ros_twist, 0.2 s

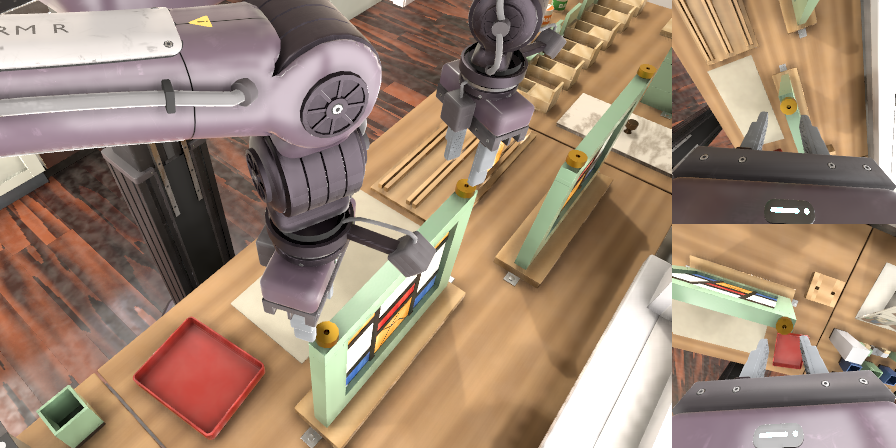R 448 -142 317, -1 0 -100, 38 -92 0, 42. L 449 144 317, 0 0 -100, 92 -38 0, 42. Base. Camera 630 -321 766, -41 48 -77, 75 66 0

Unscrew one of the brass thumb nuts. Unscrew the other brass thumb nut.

right_twist: {linear: {x: 0.000, y: 0.002, z: 0.000}, angular: {x: 0.00, y: 0.00, z: 0.00}}
right_gripper: {position: 0.042}
left_twist: {linear: {x: 0.000, y: 0.002, z: 0.000}, angular: {x: 0.00, y: 0.00, z: 0.00}}
left_gripper: {position: 0.042}
cmd_vel: {linear: {x: 0.062, y: 0.000}, angular: {z: 0.03}}
